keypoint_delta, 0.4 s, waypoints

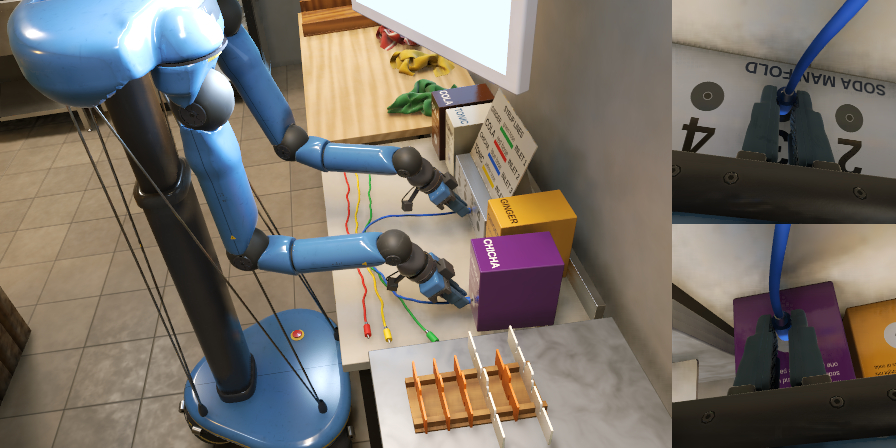R 162 998 903, 62 78 2, -2 0 100, 14. L 218 996 1219, 62 78 6, -8 -1 100, 14. Base. Camera 1838, -8 64 77, 99 12 0

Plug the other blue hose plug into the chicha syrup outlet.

R509499500501498513502499485 L518500503508493484506493512 B500500500
